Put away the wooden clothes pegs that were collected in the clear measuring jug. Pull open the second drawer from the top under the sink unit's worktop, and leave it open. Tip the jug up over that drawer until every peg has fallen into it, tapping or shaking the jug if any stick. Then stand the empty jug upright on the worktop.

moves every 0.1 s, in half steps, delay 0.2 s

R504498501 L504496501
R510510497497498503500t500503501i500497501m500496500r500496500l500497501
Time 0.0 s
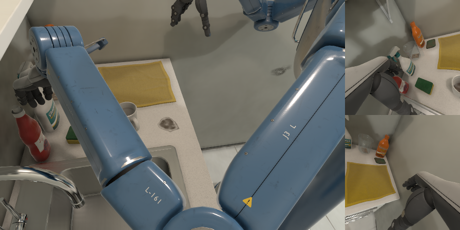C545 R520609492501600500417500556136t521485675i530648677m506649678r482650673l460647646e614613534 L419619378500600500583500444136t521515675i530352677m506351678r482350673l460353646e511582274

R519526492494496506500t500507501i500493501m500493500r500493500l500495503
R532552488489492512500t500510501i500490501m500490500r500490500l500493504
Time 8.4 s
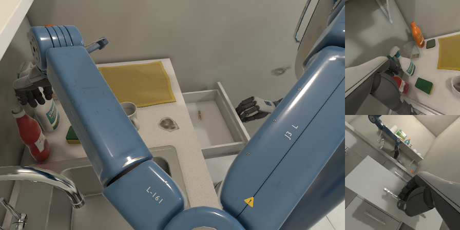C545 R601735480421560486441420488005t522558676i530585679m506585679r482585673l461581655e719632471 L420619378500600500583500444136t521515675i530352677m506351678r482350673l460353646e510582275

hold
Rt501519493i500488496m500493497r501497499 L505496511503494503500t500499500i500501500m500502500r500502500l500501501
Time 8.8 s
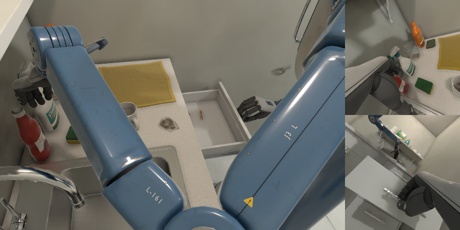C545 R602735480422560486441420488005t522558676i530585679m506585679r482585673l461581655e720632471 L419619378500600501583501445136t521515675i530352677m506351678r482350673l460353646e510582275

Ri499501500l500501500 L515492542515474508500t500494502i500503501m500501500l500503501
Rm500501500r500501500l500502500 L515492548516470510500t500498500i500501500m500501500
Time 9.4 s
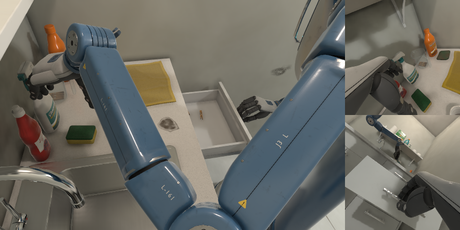C545 R602735481421560486441420489011t522555676i529587679m506588679r482587673l461583655e720632471 L422617391488598516595516472131t522509676i530357678m506356678r482356673l461362650e513595281

R555462508t499488500i501504499m500504499r500505499l500509500 L511500549518468511500
R557460510t500494501i501500500m500501500r500501499l500505500 L509502550518468511500
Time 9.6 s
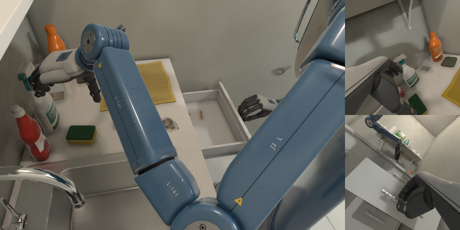C545 R605732481422560486441420489020t522550676i529591678m506591678r482592673l461588655e722630471 L422617397482596521597521485132t522510676i530357678m506356678r482356673l461362650e515602286

R552462507i500498500m500498500r500498500 L509504550520466511500
R540468507 L506506548520466511500
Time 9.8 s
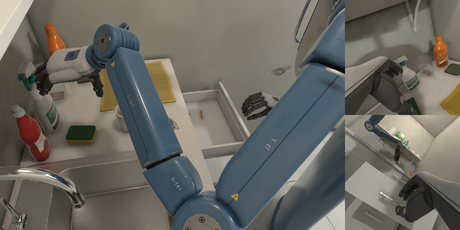C545 R611728482422561486440420489031t521541676i530594678m506594678r482595673l461595656e728626472 L423617402476594525597526498132t522510677i530357678m506356678r482356673l461362650e517610293

R528478504 L504508549518468511500
R513488502 L502508548518468511500
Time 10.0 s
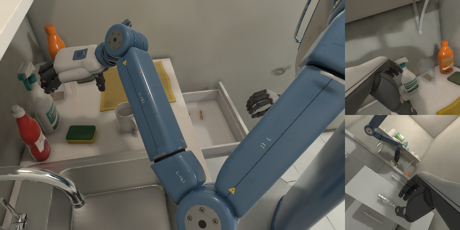C545 R616724483422561486440420489031t521540677i530592678m506593678r482594673l461595656e732622472 L423618407469591529595529512132t522510677i530357678m506356678r482356673l461362650e519617301

R504496501 L502512548518466511500
L502512548520466511500
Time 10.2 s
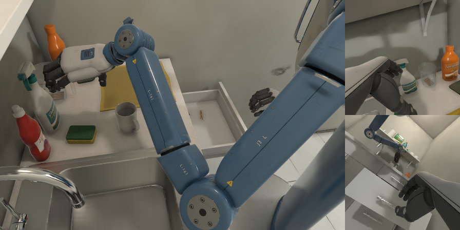C545 R619722484422560486441420489030t521541677i530592678m506592678r482593673l461595656e735619473 L423618412462587531592531525132t522510677i530357678m506356678r482356673l461362650e522624309

L501514546520468511500e525540589
L499514546520468511500e524532587
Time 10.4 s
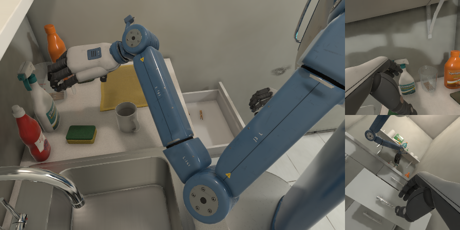C545 R619722484421560486441420489030t521541677i530592678m506592678r482593673l461595656e735619473 L423619417455584531587532538132t522510677i530357678m506356678r482356673l461362650e525630319

L496516543518466511500e524528591
L495516545520466511500
